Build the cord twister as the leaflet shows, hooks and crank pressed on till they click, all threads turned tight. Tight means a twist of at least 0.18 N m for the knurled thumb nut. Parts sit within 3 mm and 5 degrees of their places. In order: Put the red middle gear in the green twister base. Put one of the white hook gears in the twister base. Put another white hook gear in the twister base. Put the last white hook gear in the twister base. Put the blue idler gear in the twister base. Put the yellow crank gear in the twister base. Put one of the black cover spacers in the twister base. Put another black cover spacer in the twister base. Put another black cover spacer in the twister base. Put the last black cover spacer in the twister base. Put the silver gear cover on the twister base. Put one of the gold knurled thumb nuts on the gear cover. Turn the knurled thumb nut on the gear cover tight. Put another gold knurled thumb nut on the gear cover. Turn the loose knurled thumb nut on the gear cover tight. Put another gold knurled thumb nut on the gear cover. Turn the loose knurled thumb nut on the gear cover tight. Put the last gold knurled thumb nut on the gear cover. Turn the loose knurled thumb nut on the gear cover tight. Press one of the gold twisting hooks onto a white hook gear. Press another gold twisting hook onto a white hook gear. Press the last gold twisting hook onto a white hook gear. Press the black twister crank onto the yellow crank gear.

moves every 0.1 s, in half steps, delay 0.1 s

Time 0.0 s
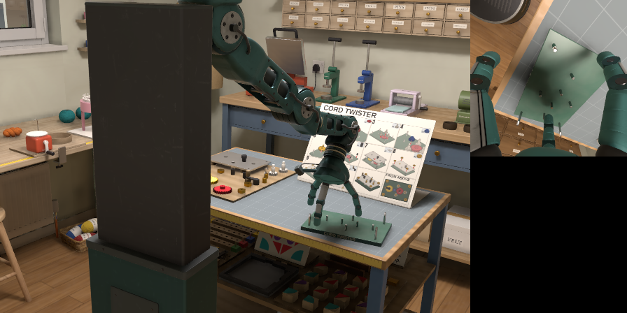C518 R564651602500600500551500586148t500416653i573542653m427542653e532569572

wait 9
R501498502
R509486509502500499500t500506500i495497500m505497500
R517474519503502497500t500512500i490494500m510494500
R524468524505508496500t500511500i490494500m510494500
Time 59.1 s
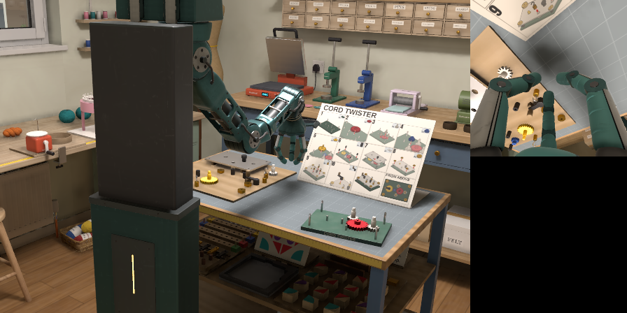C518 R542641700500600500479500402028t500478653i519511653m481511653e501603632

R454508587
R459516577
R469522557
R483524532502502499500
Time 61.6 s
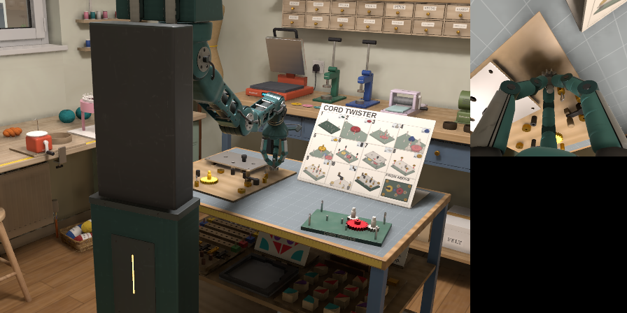C518 R533647716501600501478501402008t500489652i512507652m489506653e498597640

R532472413
R534490400499500502500
R535496397
R536500399498502501500
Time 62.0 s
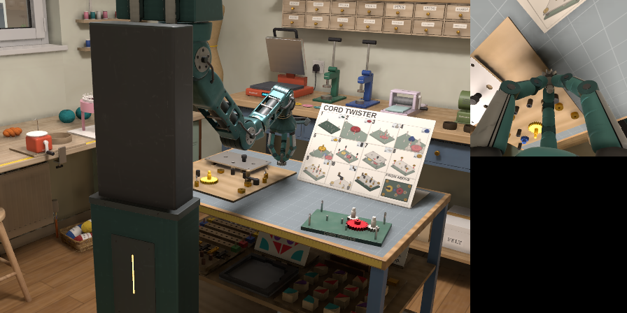C518 R540641697500600501478501402008t500489652i512507652m489506653e500607628

R536502399498504501500
R536502399498504501500
R536502399498506501500
R537500401500506500500
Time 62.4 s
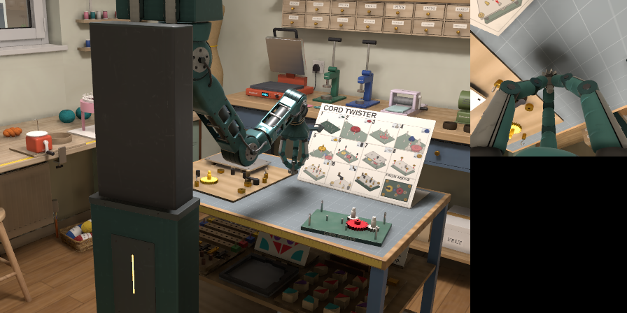C518 R547641678500600501476501403008t500489652i512507652m489506653e501612618

R537500401500506500500
R537500401498508501500
R534502400498510501500i483491489m517492489
R534502400498510501500t500511494i483491489m517492489
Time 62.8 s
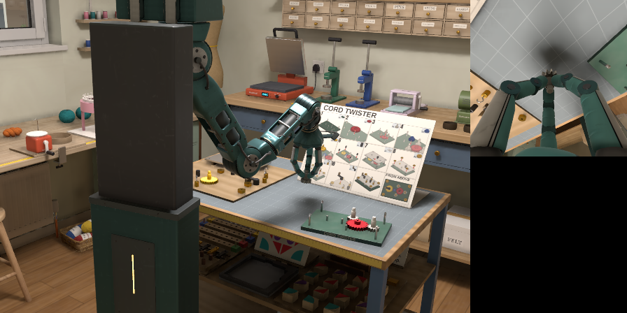C518 R557641653500600501470501405008t500489652i512507652m489506653e502617604

R537500401498510501500i483491489m517492489
R537500401500510500500i483491490m517492490
R534500400500512500500i483491490m518492490
R534500400498512501500i483492490m518492490
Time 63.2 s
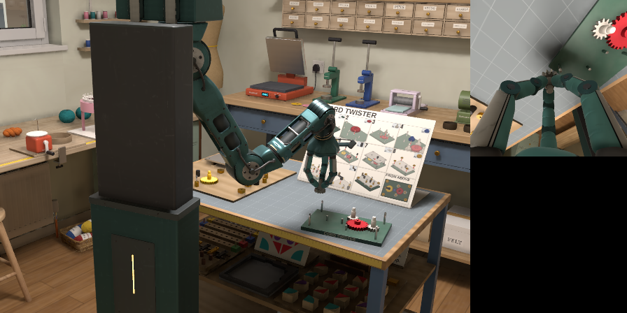C518 R564642634500600501464501407008t500489652i512507652m489506652e504618597

R537502401498512501500i483492490m518492490
R537504401498512501500i483492490m518492489
R533508404498510501500i483492490m518492489
R529520418500508500500i483492490m518492489
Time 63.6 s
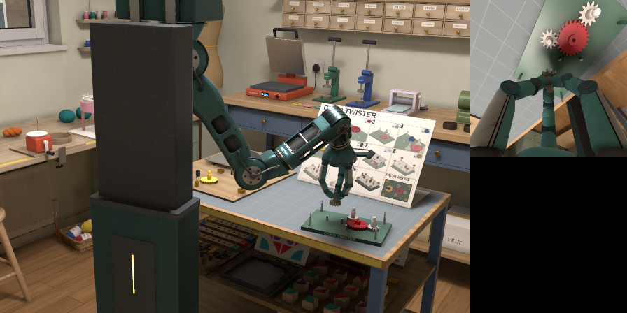C518 R573642609500600501454500411008t500490652i512507652m489507653e508617586

R522530437499508498500i483492490m518492489
R512534465i483492490m518492490
R503532491i483492490m518492490
R500518500i483492490m518492490
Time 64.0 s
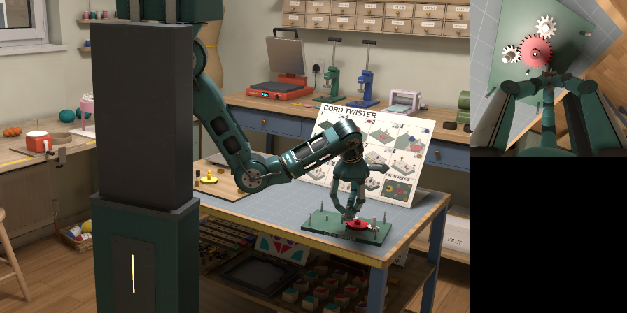C518 R577648597500600501450501413008t500490652i512507652m489507652e508617582

Ri483492490m518492489
Ri483492490m518492489
Ri483492489m518492489
R499500502i483492490m518492490
R497502505500498500500i483492490m518493490
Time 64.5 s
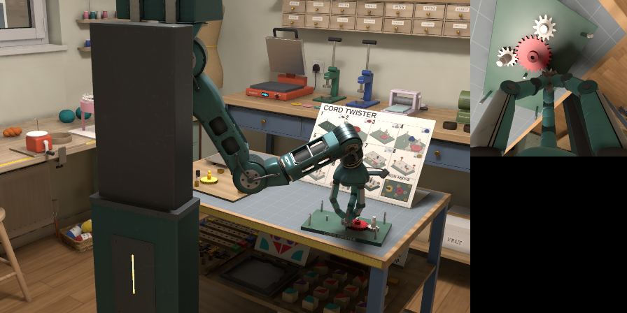C518 R577650597500600500450500413008t500490652i512507652m489507652e507617582

R497504505500496500500i483492490m518493489
R497508503500496500500i482492490m519493489
R498510501i482493490m519493489
R500512500i482493490m519493490
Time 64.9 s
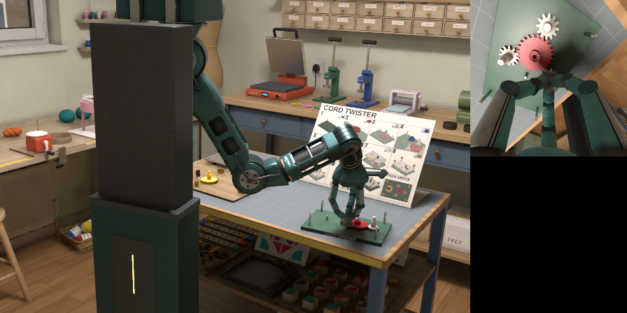C518 R576651598500600500452500412008t500490652i512507652m489507652e506618583

R500512500i482493490m519493489
R500510500i482493490m519493489
R500510500i482493490m519493489
R500512500i482493490m519493489
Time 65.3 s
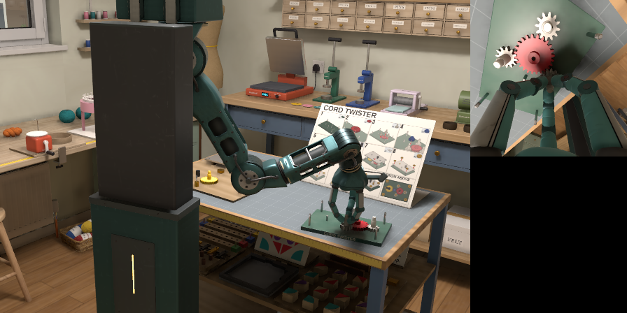C518 R577654598500600500452500412008t500490652i512507652m489507652e506618583

R500512500i482493490m519493489
R498508501i482493490m519493489
Rt500510495i482493490m519493489
Ri482493490m519493490
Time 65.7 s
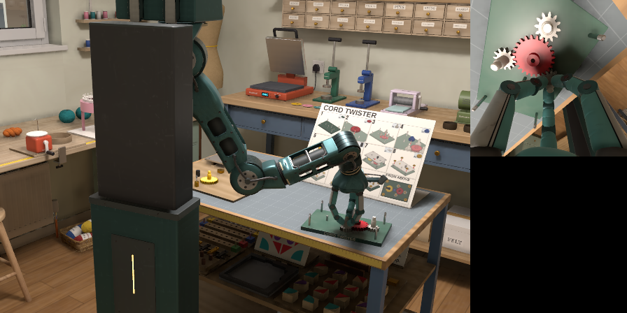C518 R577655598501600500452501412008t500490652i512507652m489506652e505618583

Ri482493490m519494490
Ri482493490m519494490
Rt500505497i490496495m510497495
R498502501t500501500i499500500m501500500
Rt500499500i501500500m499500500
Rt500499500i501501500m499501500
R498492501t500498500i501501500m499501500
R500474500t500497500i502501500m498501500
